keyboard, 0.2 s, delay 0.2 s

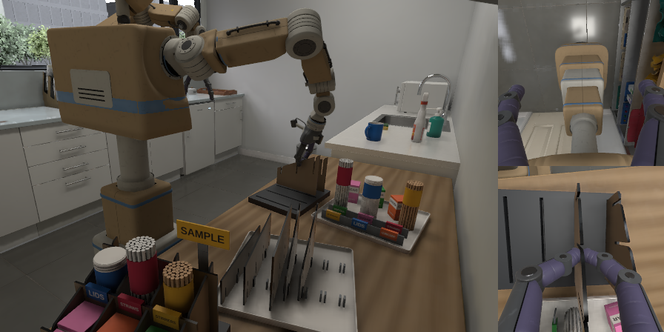R 194 334 1034, -20 94 28, 66 -9 75, 0, tips 0 -6 145, 0 7 147. L -213 134 1304, 0 100 0, 85 0 -52, 126, tips 0 75 146, 0 -74 147. Base. Camera 1309, 1 32 95, 100 -3 0

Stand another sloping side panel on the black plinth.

R> d1 f4 l1
